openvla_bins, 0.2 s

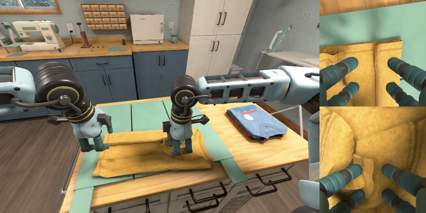R 62 142 444, 0 82 58, 21 57 -80, 23, tips 18 -20 130, 19 19 130, -19 20 130, -19 -18 130. L -183 100 404, -1 62 78, -4 -78 62, 35, tips 18 26 131, 19 -26 131, -19 -26 131, -19 26 131. Base. Camera 1254, 0 -80 -60

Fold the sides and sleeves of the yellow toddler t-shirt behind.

128 127 129 128 128 128 38 128 129 128 128 127 128 128 126 128 128 129 128 128 128 128 128 128 128 82 128 128 128 128 128 128 128 128 128 128 128 128 128 128 128
